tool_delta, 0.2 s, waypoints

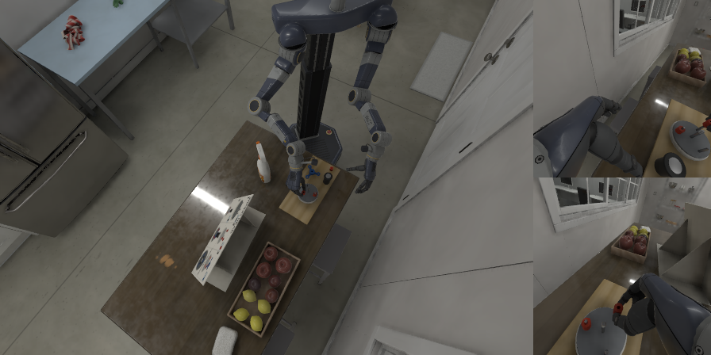R 101 1333 486, 37 90 -21, -49 -1 -87, 5, tips 15 31 124, 16 59 125, 6 45 63, -10 42 56, -22 42 51. L 345 1292 528, -61 79 -8, -30 -14 94, 96, tips 15 12 123, 21 -106 124, 4 -106 125, -13 -107 122, -28 -104 102. Base. Camera 1425, -5 92 39, 100 6 0

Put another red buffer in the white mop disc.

R498500500500500500495t500512497i502489496m500500501r500500500l500500501 L500500500t500500500i500500500m500500500r500500500 B500500500
